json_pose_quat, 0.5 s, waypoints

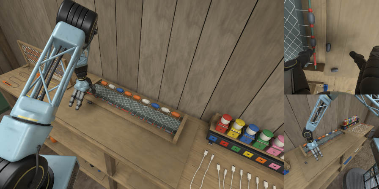R 746 36 86, 3 -2 -100, -88 47 -4, 119, tips 0 -72 176, 30 123 158, 0 70 178, -30 125 157. Base. Camera -111 -324 878, 76 -4 -65, 1 -100 7
{"arm": {"position": [0.746, 0.036, 0.086], "rotation": [0.009, -0.513, 0.858, -0.017], "gripper": 0.119, "thumb": [0.000, -0.072, 0.176], "index": [0.030, 0.123, 0.158], "middle": [0.000, 0.070, 0.178], "ring": [-0.030, 0.125, 0.157]}, "base": [0.000, 0.000, 0.000]}

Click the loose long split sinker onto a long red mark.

{"arm": {"position": [0.706, 0.065, 0.082], "rotation": [0.018, -0.503, 0.864, -0.030], "index": [0.030, 0.126, 0.156]}}
